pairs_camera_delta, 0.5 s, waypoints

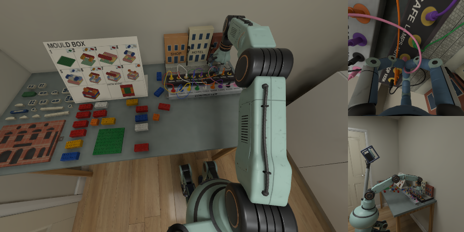R 268 -282 741, 0 50 87, -6 -87 50, 2, tips 0 -11 131, 6 3 131, -8 5 132. Base. Camera 552, 0 -50 -87

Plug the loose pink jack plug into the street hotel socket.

position x=+2 y=-2 z=-1 rotation rx=-0.5 ry=-0.2 rz=+0.1 grip=+3 thumb thumb_x=+0 thumb_y=+15 thumb_z=-9 index index_x=-18 index_y=-10 index_z=-16 middle middle_x=+19 middle_y=-12 middle_z=-16 | base forward=+0 left=+0 turn_left=+0.0
